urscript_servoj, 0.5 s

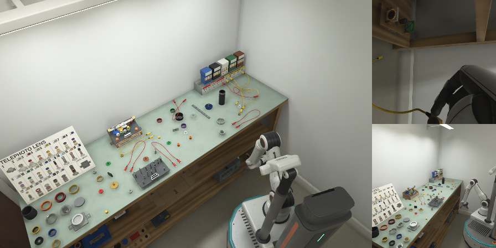R joints 1 36 132 -111 59 89, 445 -208 362, -40 -56 -73, 84 -54 -4, 0, tips 24 53 154, 26 79 156, 9 64 89, -14 61 80, -31 59 72. Torso joints 113. Base. Camera -491 652 2110, 68 -14 -72, -26 -96 -7
servoj([0.0155, 0.6308, 2.2973, -1.9379, 1.0292, 1.5592])
rq_move(255)
set_thumb([0.024, 0.053, 0.154])
set_index([0.026, 0.079, 0.156])
set_middle([0.009, 0.064, 0.089])
set_ring([-0.014, 0.061, 0.080])
set_little([-0.031, 0.059, 0.072])
set_torso([0.113])
set_base([0.000, 0.000, 0.0000])

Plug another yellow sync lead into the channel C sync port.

servoj([-0.2323, 0.4295, 2.3973, -1.7624, 1.1843, 1.2411])
set_thumb([0.026, 0.064, 0.149])
set_index([0.028, 0.070, 0.151])
set_ring([-0.014, 0.061, 0.079])
set_little([-0.030, 0.059, 0.072])
